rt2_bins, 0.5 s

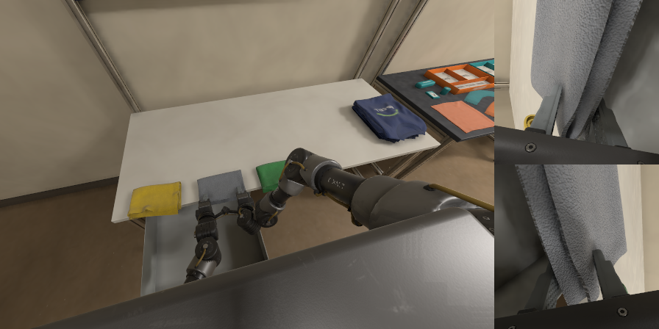R 508 -78 821, 87 0 -49, 49 0 87, 39. L 508 80 822, 87 0 -49, -49 -1 -87, 36. Base. Head -14 54. Camera 120 -18 1603, 56 -14 -81, -25 -97 0

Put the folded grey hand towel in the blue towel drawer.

0 126 128 132 129 129 128 193 125 128 132 128 128 128 192 128 128 128 128 128
